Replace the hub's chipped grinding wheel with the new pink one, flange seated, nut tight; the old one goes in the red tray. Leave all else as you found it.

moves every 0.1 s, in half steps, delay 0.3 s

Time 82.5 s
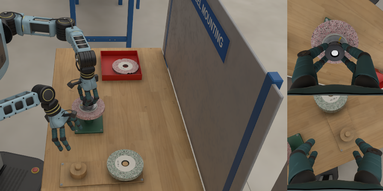C541 R449770484542590488474500404098t519443631i519557631m481557631r481443631e368712441 L459771543500600500446500584030t519522631i519476630m481476630r481522630e425722612

Lt500499500i500499500m500499500r500499500
L498498502500492498500t500502500i500498500m500498500r500502500
L498500502500480498500t500504500i500496500m500496500r500504500
L498500500500450500500t500507500i500494500m500494500r500506500
L498500502500410500500t499507500i500494500m500494500r500507500
L498498502500378500500t499504500i500496500m500498500r500506500
L498498502500364500500i500499500r500503500
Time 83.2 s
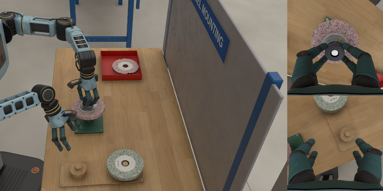C541 R449770484542590488473500404098t519443631i519557631m481557631r481443631e368712441 L459771543500600500439500579037t519526631i519473631m481472631r481525631e425722612

L498498502498360500500r500501500
L498500502498358500500
L498498502500358498500
L498498502500358500500
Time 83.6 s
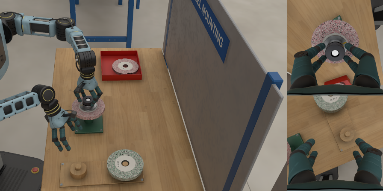C541 R449770484542590488473500404098t519443631i519557631m481557631r481443631e368712441 L459770543500600501402500518046t518531631i519469631m481469631r481531631e425722611

L498498502500358500500
L498498502500358500500
L498498504500358498500
L496498502500360498500
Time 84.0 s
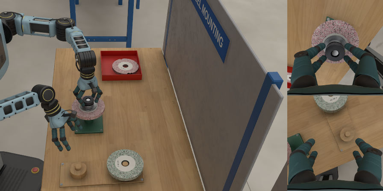C541 R449770484542590488473500404098t519443631i519557631m481557631r481443631e368712441 L459770543500600500424500435046t518531631i519469631m481469631r481531631e425722612

L496500502500360498500
L498500502500358500500
L498498502500358500500
L498498502498358500500
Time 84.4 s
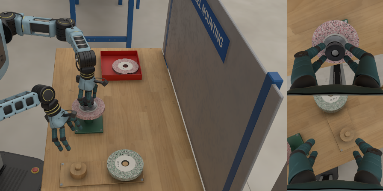C541 R449770484542590488474500404098t519443631i519557631m481557631r481443631e368712441 L459770543500600500501500400046t518531631i519469631m481469631r481531631e425723612

L498498502500360500500
L498498504500360500500
L498498502500358500500
L498500502500358500500
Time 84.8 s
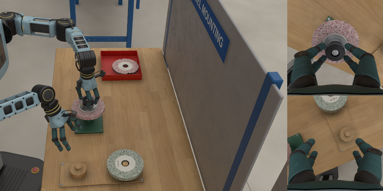C541 R449770484542590488473500404098t519443631i519557631m481557631r481443631e368712441 L459770543500600500578500438046t518531631i519469631m481469631r481531631e425723612

L498500502500358500500
L498498502500358500500
L498498502500358500500
L498498502500360500500
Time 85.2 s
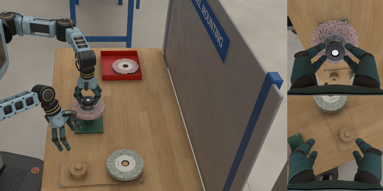C541 R449770484542590488474500404098t519443631i519557631m481557631r481443631e368712441 L459770543500600500598500521046t518531631i519469631m481469631r481531631e425723612

L498500502500360500500e498514496
L498498504498358500500
L498500504498384500500
L498498502500432500500
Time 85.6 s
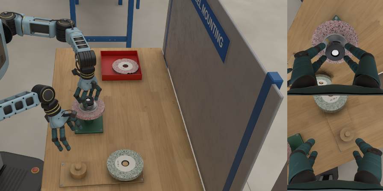C541 R449770484542590488473500404098t519443631i519557631m481557631r481443631e368712441 L459770543500600500546500589046t518531631i519469631m481469631r481531631e425724611

hold
hold
hold
hold
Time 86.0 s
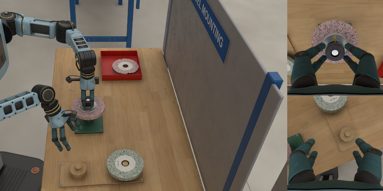C541 R449770484542590488474500404098t519443631i519557631m481557631r481443631e368712441 L459770543500600500485500599046t518531631i519469631m481469631r481531631e425725611

hold
L498500506
hold
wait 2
Lt500495500i500504500m500505500r500496500
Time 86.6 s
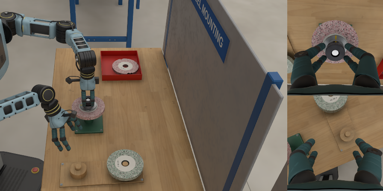C541 R449770484542590488474500404098t519443631i519557631m481557631r481443631e368712441 L459770543500600500485500599046t518531631i519469631m481469631r481531631e425725611

L496498502500502498500
L496498502500514498500t500495500i500504500r500496500
L498498502500532500500t500495500i500504500m500505500r500496500
L498498502500570500500t500495500i500504500m500499500r500496500
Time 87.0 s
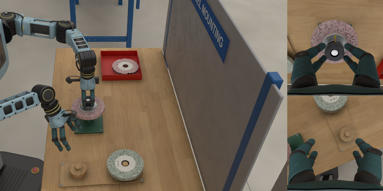C541 R449770484542590488473500404098t519443631i519557631m481557631r481443631e368712441 L459770543500600500485500599040t518528631i519471631m481472631r481529631e425725611

L496498502500608500500t501500500i500504500r500496500
L496498502500632500500i500499500r500496500
L498498502500640500500t500499500i500501500m500501500r500500501
L498500502500640500500t500493498i500508498m500509498r500492498
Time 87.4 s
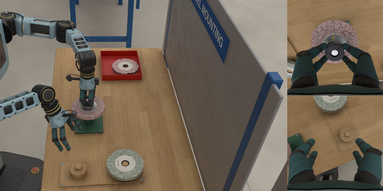C541 R449770484541590488474500404098t519443631i519557631m481557631r481443631e368712441 L459770543500600500523500597034t519524631i519474631m481472631r481525631e425725612

L498500500500642500500t500488497i500516496m500517496r500484495
L498500502500642500500t500486496i500520494m500520494r500479493
L498498502500642500500
L496498502500642500500t499488496i500518494
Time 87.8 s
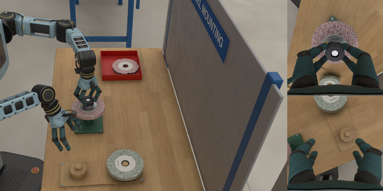C541 R449770484541590488473500404098t519443631i519557631m481557631r481443631e368712441 L459770543500600500589500545030t519522631i519476631m481475630r481524631e425724612

L496498502500642500500
L496498502500642500500
L494498502500640500500
L494498502500640500500
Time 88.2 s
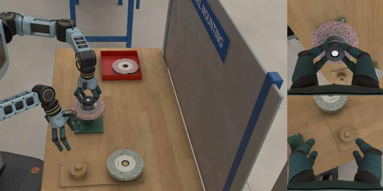C541 R449770484541590488474500404098t519443631i519557631m481557631r481443631e368712441 L459771543500600500591500459028t519522631i519477630m481476630r481524631e425724612

L494498502500642500500
L494498504500642500500
L494498504500642500500
L494498504500642500500
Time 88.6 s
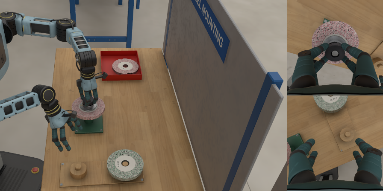C541 R449770484541590488474500404098t519443631i519557631m481557631r481443631e367712441 L459771543500600500527500404029t519522631i519477630m481476630r481524631e425723612

L494498504500642500500
L494498506500642500500
L496498506500642500500
L496498506500642500500
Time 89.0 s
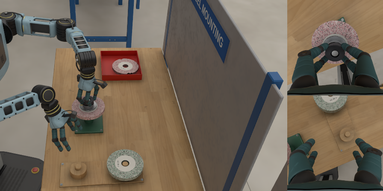C541 R449770484541590488473500404098t519443631i519557631m481557631r481443631e367712441 L459771543500600500443500418029t519522631i519477631m481476630r481524631e425723612

L496498506500640500500
L496498506500640500500
L498498506500642500500
L498498506500642500500
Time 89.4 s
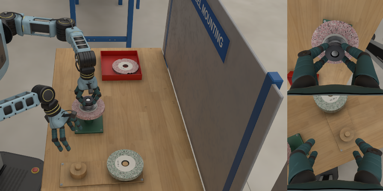C541 R449770484542590488473500404098t519443631i519557631m481557631r481443631e367712441 L459771543500600500400500492029t519521630i519477631m481476631r481524631e425722612

L498498506500634500500
L498498506500592500500
L500498506500546500500
hold
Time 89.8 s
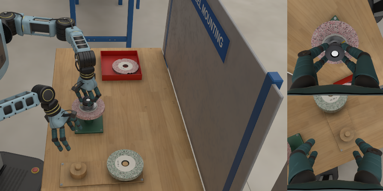C541 R448770484542590488473500404098t519443631i519557631m481557631r481443631e368712441 L459771543500600500430500571028t519521630i519477631m481475631r481524631e425722612

hold
hold
Lt500491497i500514495m500514496r500485495
L500498504500496500500t500497499i500505499m500505499r500495499
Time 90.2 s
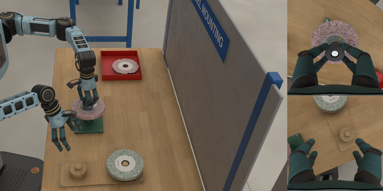C541 R448770484542590488473500404098t519443631i519557631m481557631r481443631e368712441 L459771543500600500446500584029t519521630i519477631m481475631r481524631e425722612

L500498504500484500500t500501500i500499500m500499500r500501500
L500498504500466500500t500503500i500497500m500497500r500503500
L500498504500428500500t500505500i500495500m500495500r500505500
L498498504500390500500t499507500i500494500m500494500r500506500
L498498502500368500500t499507500i500494500m500496500r500504500
L496500502500360500500t499504500i500497500m500499500
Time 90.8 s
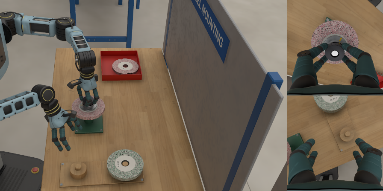C541 R449770484542590488474500404098t519443631i519557631m481557631r481443631e368712441 L459771543500600500435500576034t519525631i519474631m481473631r481526631e425722612

L496500502500360500500t500501500i500499500
L498500502500358500500
L498498502500358500500
L498498502500358498500
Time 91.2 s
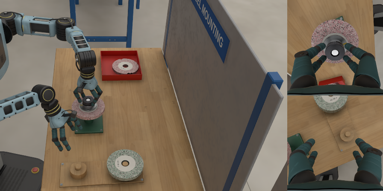C541 R449770484542590488474500404098t519443631i519557631m481557631r481443631e368712441 L459771543500600500400500507046t518531631i519469631m481469631r481530631e425722612

L498498502500358498500
L498498504500358498500
L498498504498360500500
L498500502498360500500
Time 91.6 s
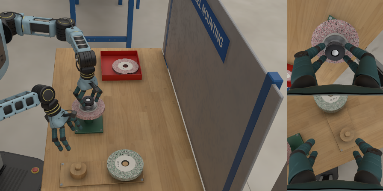C541 R449770484542590488473500404098t519443631i519557631m481557631r481443631e368712441 L459771543500600500432500427046t519531631i519469631m481469631r481530631e425722612

L498500502500358500500
L498500502500358500500
L498498502500358500500
L498498502500360500500
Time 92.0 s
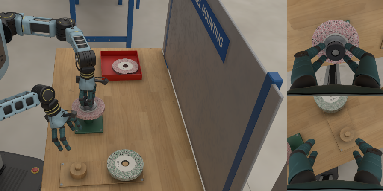C541 R449770484542590488474500404098t519443631i519557631m481557631r481443631e368712441 L459771543500600500513500401046t519531631i519469631m481469631r481530631e425723612

L498498502500358500500
L498500502500358500500
L498500502500358500500
L496498502500360500500
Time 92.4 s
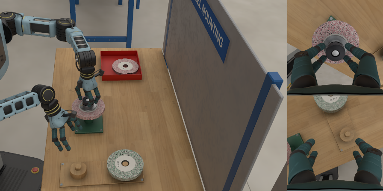C541 R449770484542590488473500404098t519443631i519557631m481557631r481443631e368712441 L459771543500600500585500447046t519531631i519469631m481469631r481530631e425723612

L496498502500360500500
L498498502500358500500
L498500502500358500500
L498500502500358500500
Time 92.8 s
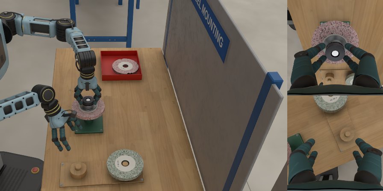C541 R449770484542590488473500404098t519443631i519557631m481557631r481443631e368712441 L459771543500600500595500532046t519531631i519469631m481469631r481530631e425723612

L498500502498360500500e500512496
L498498502498368500500
L498498504500408500500
L498498504500454500500
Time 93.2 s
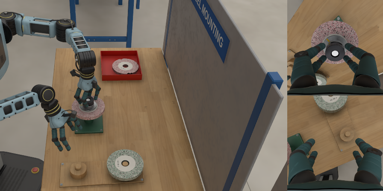C541 R449770484542590488473500404098t519443631i519557631m481557631r481443631e368712441 L459771543500600500535500594046t519531631i519469631m481469631r481530631e425724612

hold
hold
hold
Lt500496500i500505500m500505500r500495500
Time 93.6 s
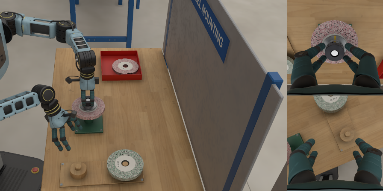C541 R449770484542590488474500404098t519443631i519557631m481557631r481443631e368712441 L459771543500600500485500599046t519531631i519469631m481469631r481530631e425725612

L498500500500502500500
L498500500500514500500t500496500r500495500
L498498502500532500500t500496500i500505500m500505500r500495500
L498498502500570500500t500496500r500495500
L498498502500608500500t500496500i500504500m500499500r500501500
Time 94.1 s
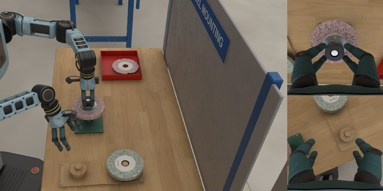C541 R449770484542590488474500404098t519443631i519557631m481557631r481443631e368712441 L459771543500600500485500599039t519528631i519472631m481473631r481527631e425725611

L496500502500632500500t500496500i500499500m500499500r500501500
L496500502500640500500t500497499i500507498m500507498r500492498
L498498502500642500500t500493498i500515496m500517496r500482495
L498498502500642500500t500489497i500520494m500523493r500475492
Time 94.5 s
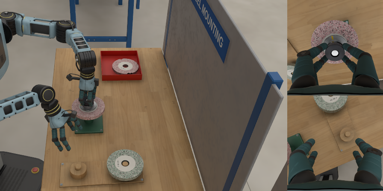C541 R449770484541590488474500404098t519443631i519557631m481557631r481443631e368712441 L459771543500600500533500595034t519524631i519474631m481474631r481526631e425725611

L498498502500642500500t500490497m500521493r500477492
L498498502500642500500i500516495r500477492
L498498502500642500500
L496498502500642500500
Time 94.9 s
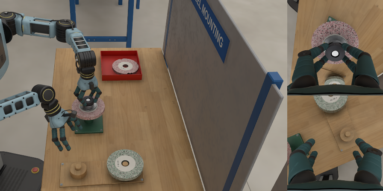C541 R449770484541590488473500404098t519443631i519557631m481557631r481443631e368712441 L459771543500600500594500535028t519522630i519478630m481476631r481525631e425724612

L496498502500642500500
L496498502500642500500
L496498502500640500500
L496498502500640500500
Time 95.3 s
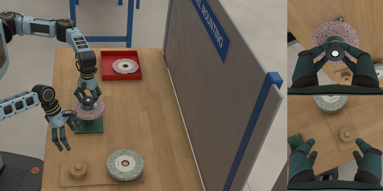C541 R449770484541590488474500404098t519443631i519557631m481557631r481443631e368712441 L459771543500600500586500450028t519522630i519478630m481476631r481525631e425723612

L496498502500642500500
L496498502500642500500
L496498502500642500500
L496498504500642500500
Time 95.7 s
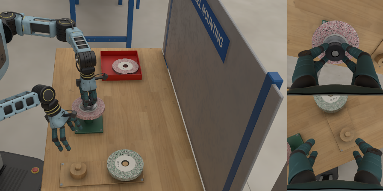C541 R449770484541590488474500404098t519443631i519557631m481557631r481443631e368712441 L459771543500600500517500401028t519522630i519478630m481477631r481524631e425723612

L496498504500642500500
L496498504500642500500
L496498504500642500500
L496498504500642500500
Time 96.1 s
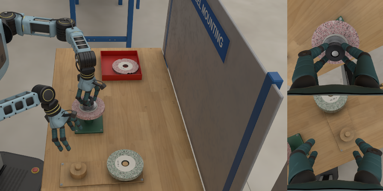C541 R449770484541590488473500404098t519443631i519557631m481557631r481443631e367712441 L459771543500600500434500425028t519522630i519478630m481476631r481524631e425722612

L496498504500642500500
L496498504500642500500
L496498504500642500500
L498498504500632500500
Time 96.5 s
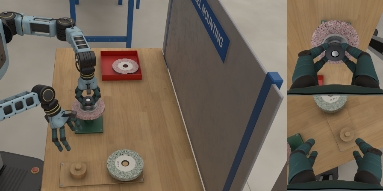C541 R449770484541590488473500404098t519443631i519557631m481557631r481443631e367712441 L459771543500600500400500503028t519521630i519478631m481476631r481524631e425722612

L498498504500592500500
L498498504500546500500
hold
Lt499491497i501517494m501519493r501478492
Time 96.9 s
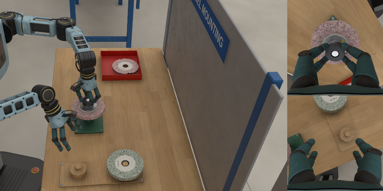C541 R449770484542590488473500404098t519443631i519557631m481557631r481443631e368712441 L459771543500600500436500577028t519521630i519478631m481476631r481524631e425722612

hold
Lt499493498i501513496m501515496r501483495
Lt500498500i500504499m500505499r500494499
L498498504500496500500t500501500i500499500m500499500r500501500
L498498504500486500500t500503500i500497500m500497500r500503500
L498498504500468500500t500505500i500496500m500496500r500505500
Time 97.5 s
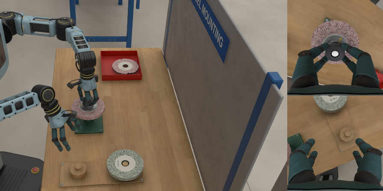C541 R449770484542590488473500404098t519443631i519557631m481557631r481443631e368712441 L459771543500600500446500584029t519522630i519477631m481476631r481524631e425722612

L498498504500430500500t499508500i500494500m500495500r500506500
L498500504500392500500i500494500m500495500
L498500502500368500500m500498500r500502500
L498500502500360500500t500501501i500498500
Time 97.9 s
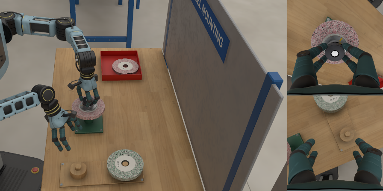C541 R449770484542590488474500404098t519443631i519557631m481557631r481443631e368712441 L459771543500600500430500571038t519527630i519472631m481471631r481529631e425722612

L498498502500360500500
L498498502500360500500i500501500
L498498502500358498500
L498498502500358498500
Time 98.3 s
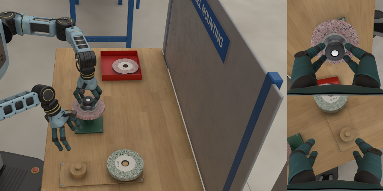C541 R449770484542590488474500404098t519443631i519557631m481557631r481443631e368712441 L459771543500600500400500496046t519531631i519469631m481469631r481531631e425722612

L498498502500358500500
L498498502498360500500
L498500502500360500500
L498500502500358500500
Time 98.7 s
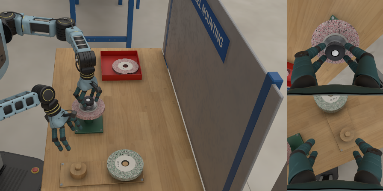C541 R449770484542590488474500404098t519443631i519557631m481557631r481443631e368712441 L459771543500600500440500420045t519531631i519469631m481469631r481531631e425722612

L496498502500358500500
L496498502500358498500
L498498502500358498500
L498500502500358500500
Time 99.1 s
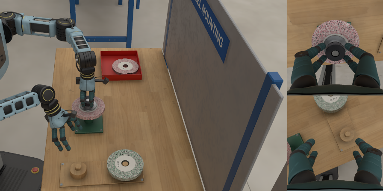C541 R449770484542590488473500404098t519443631i519557631m481557631r481443631e368712441 L459771543500600500524500403045t519531631i519469631m481469631r481531631e425723612

L498500502500360500500
L498500502500360500500
L498498502500358500500
L498498502498358500500
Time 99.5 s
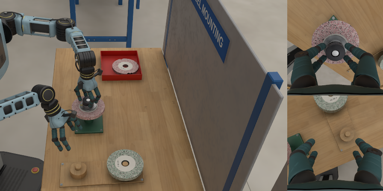C541 R449770484542590488473500404098t519443631i519557631m481557631r481443631e368712441 L459771543500600500590500457045t519531631i519469631m481469631r481531631e425723612

L498498502498358500500e500510496
L498500502500360500500
L498500502500360500500
L498498502500358500500
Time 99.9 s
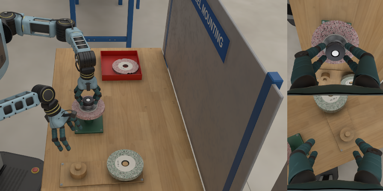C541 R449770484542590488474500404098t519443631i519557631m481557631r481443631e368712441 L459771543500600500591500542045t519531631i519469631m481469631r481531631e425724612

L498498504500358500500
L498498504498366500500
L498500502498408500500
L498500502500454500500
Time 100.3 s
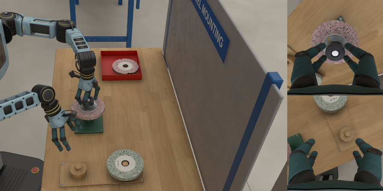C541 R449770484542590488473500404098t519443631i519557631m481557631r481443631e368712441 L459771543500600500525500597045t519531631i519469631m481469631r481531631e425725611

hold
L498498502500498500500
hold
Lt500495500i500505500m500505500r500495500
